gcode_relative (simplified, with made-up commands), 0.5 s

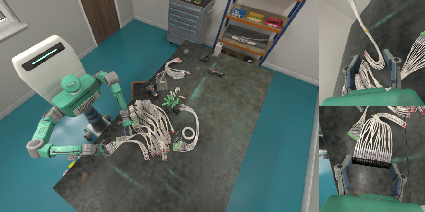R 590 -214 1030, 9 37 -93, 95 -30 -3, 89. L 599 17 924, 67 -61 -43, -71 -34 -62, 58. Base. Camera 1172 -276 2312, -32 43 -84, 81 59 -1

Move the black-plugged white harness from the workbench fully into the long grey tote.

T1 G91 G1 X0.0 Y0.0 Z0.0 A0.0 B0.0 C0.0 S79.0
T2 G91 G1 X20.7 Y-34.1 Z-24.3 A-4.8 B2.3 C2.7 S58.2
